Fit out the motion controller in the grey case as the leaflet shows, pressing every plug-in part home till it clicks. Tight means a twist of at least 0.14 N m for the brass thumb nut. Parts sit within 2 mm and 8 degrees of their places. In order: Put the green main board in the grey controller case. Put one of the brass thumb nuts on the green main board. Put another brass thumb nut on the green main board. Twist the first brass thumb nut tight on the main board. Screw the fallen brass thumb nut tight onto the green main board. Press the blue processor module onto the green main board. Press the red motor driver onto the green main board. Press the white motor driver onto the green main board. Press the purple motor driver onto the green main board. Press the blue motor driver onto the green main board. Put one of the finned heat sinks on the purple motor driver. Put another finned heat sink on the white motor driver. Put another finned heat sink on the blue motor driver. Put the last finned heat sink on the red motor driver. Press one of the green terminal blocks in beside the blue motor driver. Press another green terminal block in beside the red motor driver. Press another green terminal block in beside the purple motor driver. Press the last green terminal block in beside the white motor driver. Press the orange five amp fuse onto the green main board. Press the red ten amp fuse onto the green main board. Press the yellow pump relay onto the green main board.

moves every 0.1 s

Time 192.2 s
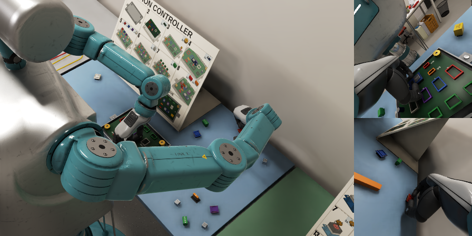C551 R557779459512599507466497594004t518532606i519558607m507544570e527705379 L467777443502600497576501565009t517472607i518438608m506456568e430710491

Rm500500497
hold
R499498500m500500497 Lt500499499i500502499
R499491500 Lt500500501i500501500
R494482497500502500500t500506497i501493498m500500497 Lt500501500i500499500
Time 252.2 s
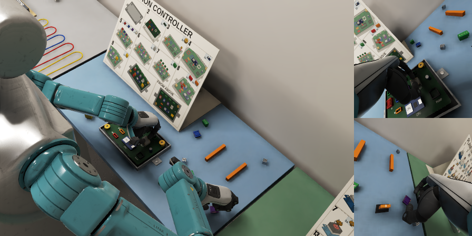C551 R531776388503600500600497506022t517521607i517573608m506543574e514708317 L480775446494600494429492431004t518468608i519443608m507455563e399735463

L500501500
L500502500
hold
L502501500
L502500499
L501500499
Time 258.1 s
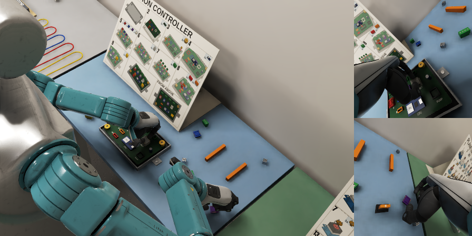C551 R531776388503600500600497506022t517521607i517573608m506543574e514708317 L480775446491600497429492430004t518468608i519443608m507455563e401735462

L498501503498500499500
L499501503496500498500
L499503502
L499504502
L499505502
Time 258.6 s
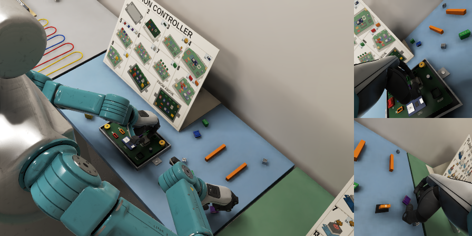C551 R531776388503600500600497506022t517521607i517573608m506543574e514708317 L479775446493600494429491430004t518468608i519443608m507455563e399735463

L499506502
hold
L499506502t500492494i501508497
hold
hold
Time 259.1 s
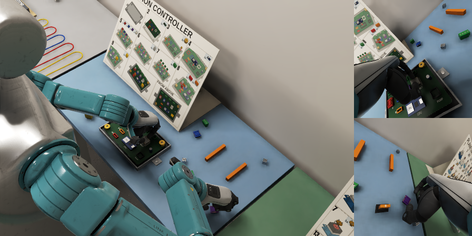C551 R531776388503600500600497506022t517521607i517573608m506543574e514708317 L480775446493600494429491430004t518468608i519443608m507455563e399736463

L499504503499499501500
L499503503
L499503504
L498504504
L497504503
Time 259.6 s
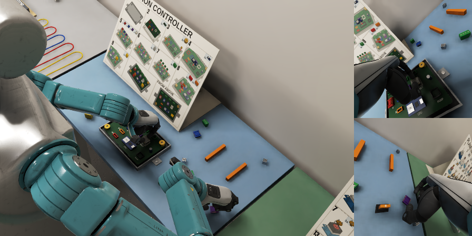C551 R531776388503600500600497506022t517521607i517573608m506543574e514708317 L480775446493599493429490430004t518468607i519443609m507455563e399736463

L497505501
L498505500
L500505499
L501505501
L501505503
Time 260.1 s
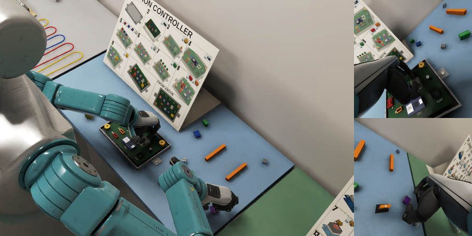C551 R531776388503600500600497506022t517521607i517573608m506543574e514708317 L480775446493599493429490430004t518468607i519442609m507455563e400736462

L499505504
L498505504
L498506503
hold
hold
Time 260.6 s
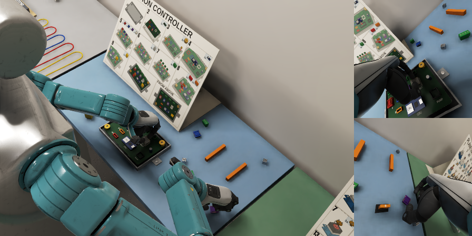C551 R531776388503600500600497506022t517521607i517573608m506543574e514708317 L480775446493600493429490430004t518468607i519442608m507455563e399736462

L498503503
L498500503501500500500
L498500502503500498500
L499501501504500497500
L499503501503500498500
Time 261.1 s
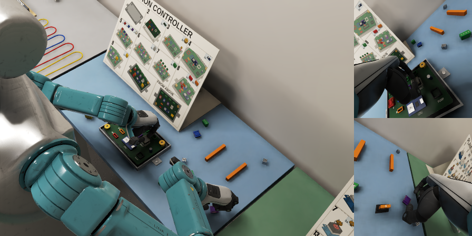C551 R531776388503600500600497506022t517521607i517573608m506543574e514708317 L479774446495600496429494430004t518467607i519442610m507455563e398736462

L499504501
L499505501
L499506501
L499506502
hold
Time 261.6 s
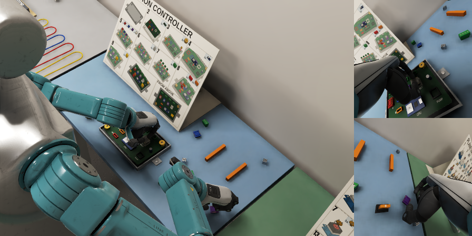C551 R531776388503600500600497506022t517521607i517573608m506543574e514708317 L480775446496600498429496430004t518467607i519442609m507455563e398736462

hold
L499504503
L499503503
L499503504
L498503504
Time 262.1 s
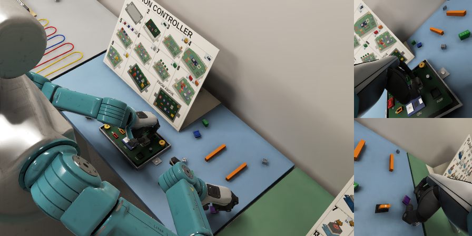C551 R531776388503600500600497506022t517521607i517573608m506543574e514708317 L480775446496600497429495430004t518467607i519442609m507455563e398736462

L497504503e498499504
L497504501
L499504499
L501504499
L501504501
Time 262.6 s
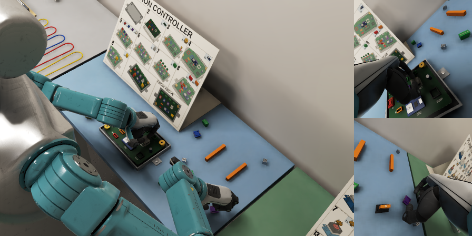C551 R531776388503600500600497506022t517521607i517573608m506543574e514708317 L480775446496600498429496430004t518467607i519442609m507455563e399736463

L501504503
L499504504
L498504505
L498505504
L498505503
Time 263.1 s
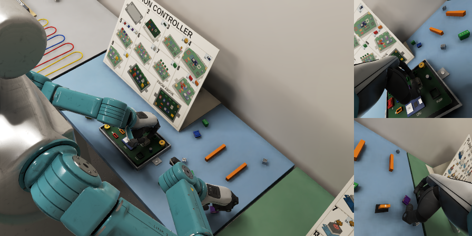C551 R531776388503600500600497506022t517521607i517573608m506543574e514708317 L480775446496600497428496430004t518467607i519442609m507455563e398736463

hold
L499505503
hold
hold
R500493501t499495500i499505500 L499499503
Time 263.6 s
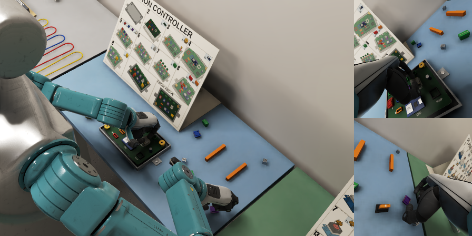C551 R531776388503600500600497506022t517521607i517573608m506543574e514708317 L480775446496600498428496430004t518467607i519442609m507455563e398736463

R501483502t499489507i499511507 L500494502
R503471504t499487514i499515516 L507490496t500494496i501510494
R505462505t500488515i500509514 L517489487
R507458507t499493509i500503507 L531495477
R508460508i500501501 L541503470e541488479
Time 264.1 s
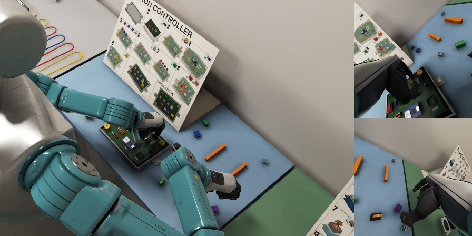C551 R532763390503600500600497506045t516506622i515588623m506543574e517703316 L484771443496600498429495430004t518467606i518441610m507455563e406735458

R507468507i500501500 L540511471e542482484
R504477505 L533516477e535481489
R501488503 L520517485e522487493
R500496501 L509514493e510494498
hold
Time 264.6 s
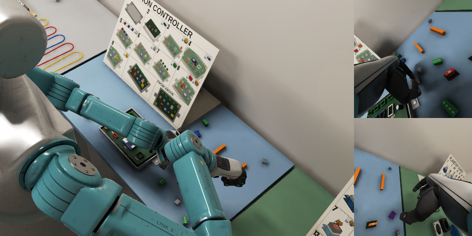C551 R534750392503600500600497506047t515505623i515589624m506543574e519700318 L500778431495600498429495430004t518467607i518441610m507455563e421727452

L501502500
L500502500
hold
hold
hold
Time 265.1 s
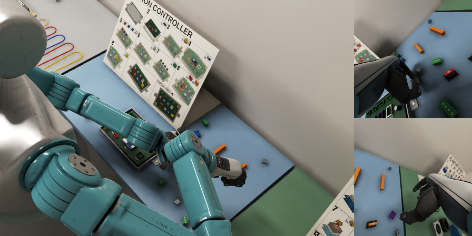C551 R534750392503600500600497506047t515504623i515589624m506543574e519700318 L500779431496600498429495430004t518467607i518442609m507455563e421727453

L500502500e502497502
L500503500e503496504
L500504500e503496504
L500500500t499494497
hold
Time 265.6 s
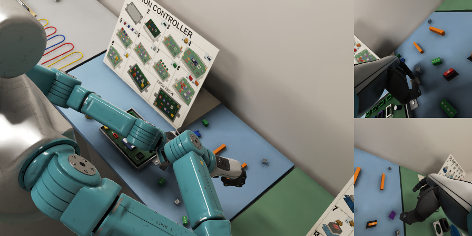C551 R534750392503600500600497506047t515504623i515589624m506543574e519700318 L500779431496600498429495430004t518468607i518442609m507455563e422726454

hold
hold
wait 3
Lt500497498i501505497
L500499500t500501500i500499500
L500498500e502497503
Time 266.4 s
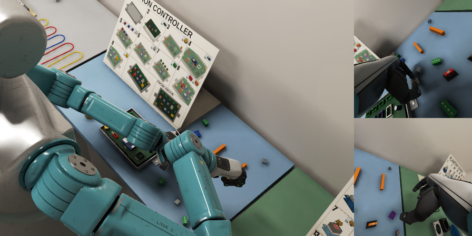C551 R534750392503600500600497506047t515504623i515589624m506543574e519700318 L500778431496600497429495430005t517468607i518442609m507455563e422726454

L500497500t500502500i500498500e504495506
L500495501t500504500i499494499m500501503e504494506
L500495500t500509499i499489499m500500506e504494506
L501494500t499512500i498486499m500501507e504494506
R500500500 L500495500t498515505i498484502m500500506e504495505
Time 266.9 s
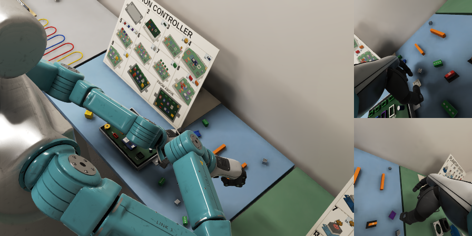C551 R534750392503600500600497506047t515504623i515589624m506543574e519700318 L501776431496600498429495430022t517480607i517428608m507456570e425723457

L500496500t497512508i498486507m500500505e502496504
Lt498507505
L500500500t500503502
hold
hold
Rt501503496i500495492 L499500499501502497500t500504506i500496507e500498505
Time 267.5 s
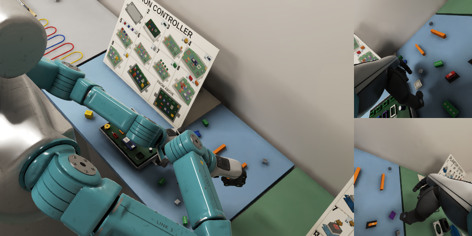C551 R534750392503600500600497506047t515504623i515589624m506543574e519700318 L501775431496600498429495430038t515489614i515417615m507456574e425722458

Rt501508489i501489484 L499500497503505495500t500505507e500495510
Rt501511484i501489486 L499500498503505495500i500497505m500500501
Rt501511487i501492492 L499501499502504497500
Ri500497498 L499502499
Rt500502498i500497500 L500503499
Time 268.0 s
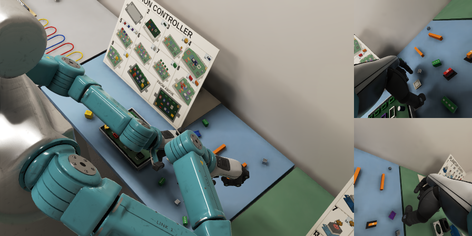C551 R534750392503600500600497506026t517518607i517575608m506543574e519700318 L500776431502600501424502435045t515494621i515412622m507456574e424721461

Ri500499500
Rt500503500i501497499m500500499 L500502500
Rt500501500i500499500m500500501
Rt500502499i500497499m500500499
Rt500501500i499501500m500500501
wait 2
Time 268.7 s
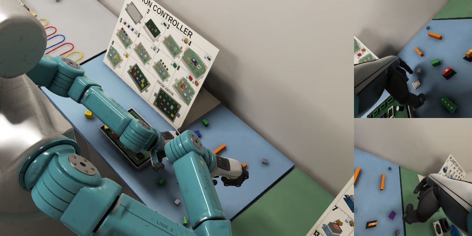C551 R534750392503600500600497506022t516521606i517573607m506543574e519700318 L500776430502600501424502435045t515494621i515412622m507456575e424721461

Rt500499500 Lt500496495i500506492
Lt501488486i501511486
Lt501488487i502511488
Lt500492492i501506495
Lt499501501i500500499m500500499
Lt500498499i500502499m499500500
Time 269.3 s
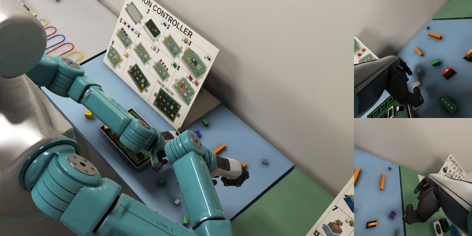C551 R534750392503600500600497506023t516521606i517573607m506543575e519700318 L500776430502600501424502435026t516482608i516425609m507456574e424721461

Li500504498
Lt501494497i501507498m500500497
Lt501493497i501508497
Lt500501499i500499500m500500501
Lt500502500i499496501
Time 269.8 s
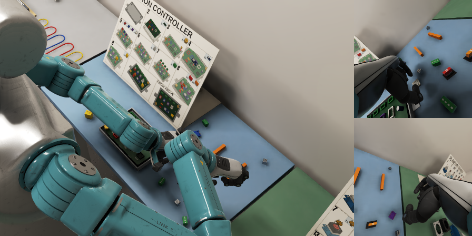C551 R534750392503600500600497506023t516521606i517573607m506543575e519700318 L500776430502600501424502435017t517476605i517432606m506456572e424721461

Li500501502
L499502501500498500500t500498501
L498504502500497500500t501496500i501505500
L498506503501497500500t501496500i501505500
L499506503501497500500t501496500i501505500
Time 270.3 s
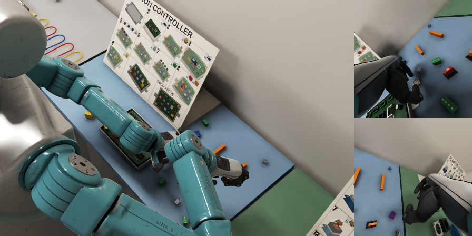C551 R534750392503600500600497506023t516521606i517573607m506543575e519700318 L500778431502600502426503432015t517475606i518434608m506456574e424722460

L499505501i500505500
L499504500t500497500i500505500
Lt500497500i500505500
L500501500t500496500i500505500
Lt500496500i500505500
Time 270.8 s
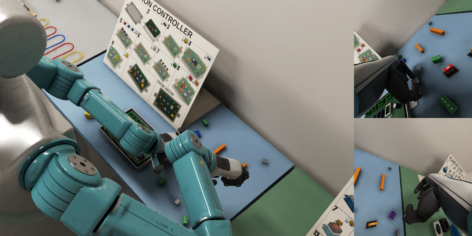C551 R534750392503600500600497506023t516521606i517573607m506543575e519700318 L499780432502600502427503431006t517470606i518441608m506456574e424723459

Lt500496500i501505500
Lt500501500i500501500
Lt501498498i501503497m500500499
Lt501495497i501505496m500500497
R500504500 L500499500t501493497i501507496
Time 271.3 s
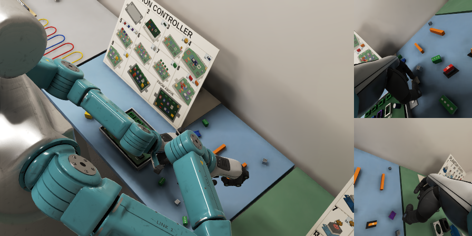C551 R534750392503600500600497506023t516521606i517573607m506543575e519700318 L499780431502600502427503431004t518469606i519442608m506456573e424723459

R499523499 L499492501m500500497
R497543497 L497484503m500500497
R494546494 L488478509m500500497e494495520
R492537493 L477477517500501500500m500500497e485496530
R491530493 L464485526500503500500e471499538
